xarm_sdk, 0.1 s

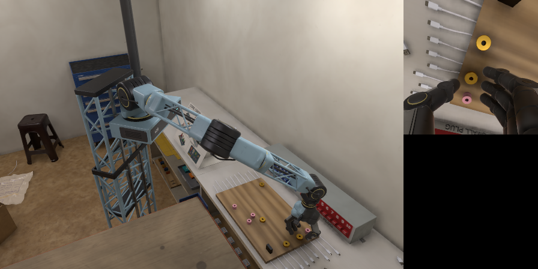R 869 -47 66, -1 1 -100, -88 47 1, 40, tips 0 -33 176, 30 31 178, 0 30 178, -30 31 178. Base. Camera 758 -1016 1156, -30 79 -53, 94 34 -2
arm.set_servo_cartesian([869.1, -46.8, 66.1, 179.5, 0.0, -117.8])
arm.set_gripper_position(225)
arm.move_thumb(0.0, -33.1, 175.9)
arm.move_index(30.3, 31.1, 177.8)
arm.move_middle(0.0, 30.4, 177.7)
arm.move_ring(-30.3, 31.0, 177.5)
base.move(0.0, 0.0, 0.0)

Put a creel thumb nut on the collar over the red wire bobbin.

arm.set_servo_cartesian([868.3, -46.3, 60.9, 179.4, 0.0, -117.8])
arm.set_gripper_position(224)
arm.move_thumb(0.0, -33.0, 175.3)
arm.move_index(30.3, 31.2, 177.8)
arm.move_middle(0.0, 30.7, 177.7)
arm.move_ring(-30.3, 31.1, 177.3)
